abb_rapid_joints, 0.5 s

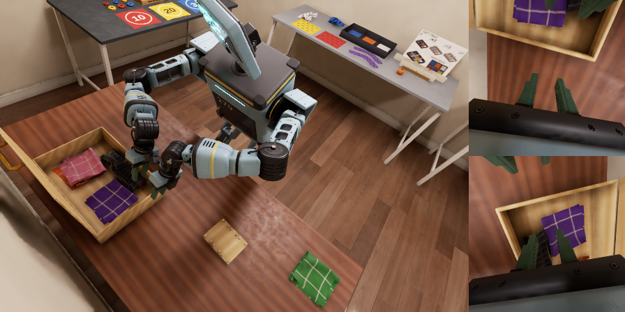R joints 109 15 -79 82 67 -85 -27, 611 -30 157, 31 9 -95, 95 1 31, 32. L joints 130 21 -110 87 89 -64 -23, 611 78 158, 31 -9 -95, -95 -1 -31, 30. Torso joints 404. Base. Camera 890 484 1005, -57 -30 -76, -64 75 19
T_ROB_R: MoveAbsJ [109.3,15.4,-79.1,81.6,67.1,-85.2,-26.9], vmax, fine, tool0;
T_ROB_R: g_MoveTo 31.6;
T_ROB_L: MoveAbsJ [130.3,21.5,-109.6,86.8,88.7,-63.9,-23.3], vmax, fine, tool0;
T_ROB_L: g_MoveTo 29.9;
Set_torso [403.9];
Set_base [0.0,0.0,0.0];

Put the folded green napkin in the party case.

T_ROB_L: MoveAbsJ [130.3,21.5,-109.6,86.9,88.7,-63.8,-23.3], vmax, fine, tool0;
Set_base [-13.1,69.5,0.0];
